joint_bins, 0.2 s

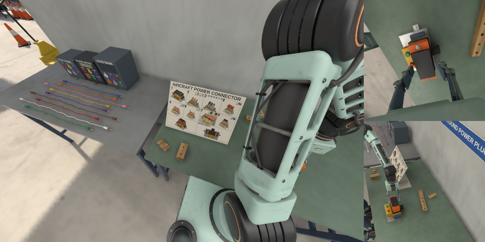R joints -26 33 -70 126 37 41 23, 345 -245 160, 0 -16 -99, 100 0 0, 70. Torso joints 412. Base. Camera -11 160 699, 55 20 -81, 33 -94 0

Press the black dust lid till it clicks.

135 123 128 122 125 141 126 129 128 128 128 128
